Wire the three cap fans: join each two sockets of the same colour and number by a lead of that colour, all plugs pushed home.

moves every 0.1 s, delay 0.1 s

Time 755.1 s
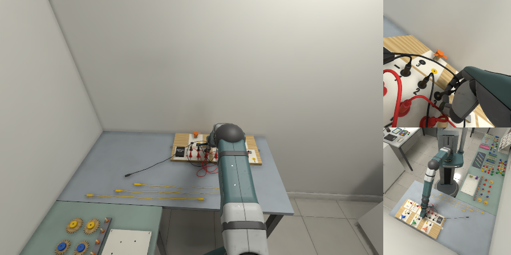C540 R526709447495600506508494600001t517535607i519556609m507546562e530597351

R494501501501477482500i502487492
R495501500502481485500
R498503500502488491500
R499504500
R500504500500499499500
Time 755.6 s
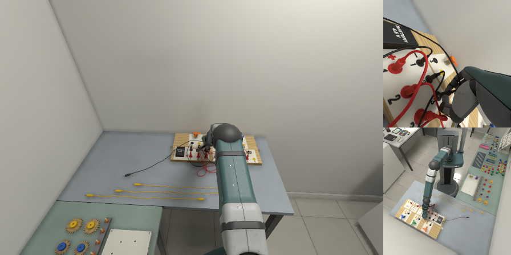C540 R525709447517598510476494597001t517535607i518555609m507546562e528597351

hold
hold
hold
Rt503520488i504481487m500499502
Rt504528480i506475479
R500503500t505529479i507474478m500499501
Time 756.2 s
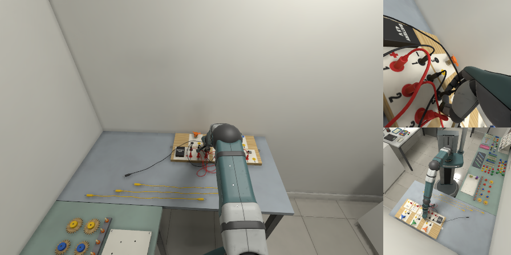C540 R525709447517598510475494597000t517535607i519555609m507545563e528598351

R500504500
R500507500m500500499
R500510500
R500511500
R500513500
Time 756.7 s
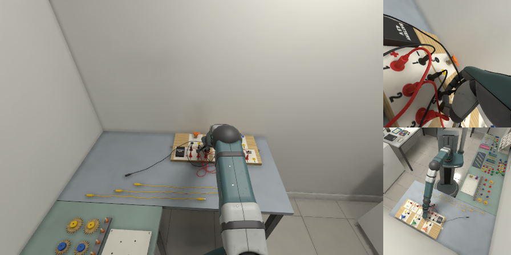C540 R525710448517598511475494597000t517535607i518556609m507545563e528599352

R501514500
R501512500
hold
hold
R501505500
R501499500
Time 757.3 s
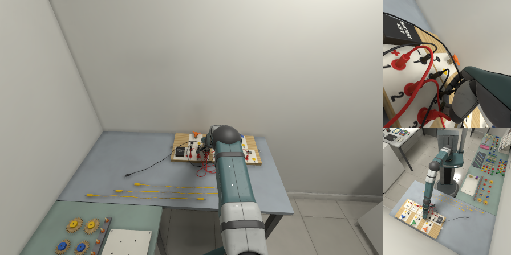C540 R525711448517598511475494597000t517535607i519556609m507545563e528600352

R501498500
hold
hold
R500501500t505525481i506477481m500500501
R500503500t502511495i502493494m500499505
